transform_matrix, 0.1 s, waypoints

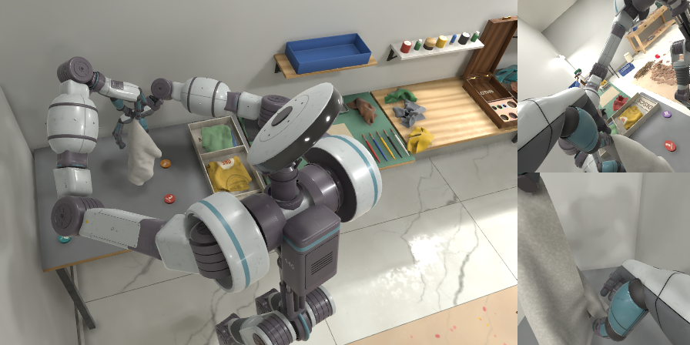R 769 131 178, -47 35 -81, 58 81 1, 50, tips 21 23 153, 30 93 154, 5 94 154. L 708 116 392, 1 -23 -97, 40 89 -21, 0, tips 20 -47 154, 30 -63 155, 6 -60 153. Base. Camera -381 511 1531, 45 -42 -78, -58 -81 10
right matrix: -0.660 0.584 -0.474 0.769 0.467 0.812 0.350 0.131 0.589 0.009 -0.808 0.178; gripper: 0.050; thumb: 0.021 0.023 0.153; index: 0.030 0.093 0.154; middle: 0.005 0.094 0.154
left matrix: -0.915 0.403 0.008 0.708 0.391 0.891 -0.230 0.116 -0.100 -0.207 -0.973 0.392; gripper: 0.000; thumb: 0.020 -0.047 0.154; index: 0.030 -0.063 0.155; middle: 0.006 -0.060 0.153
base: 0.000 0.000 0.000

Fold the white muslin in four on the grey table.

right matrix: -0.657 0.587 -0.472 0.768 0.470 0.809 0.352 0.132 0.589 0.009 -0.808 0.177; index: 0.030 0.092 0.154; middle: 0.005 0.093 0.154
left matrix: -0.918 0.396 0.009 0.708 0.383 0.894 -0.231 0.115 -0.099 -0.208 -0.973 0.392; thumb: 0.026 -0.081 0.139; index: 0.028 -0.039 0.144; middle: 0.007 -0.052 0.149
base: 0.000 0.001 0.000
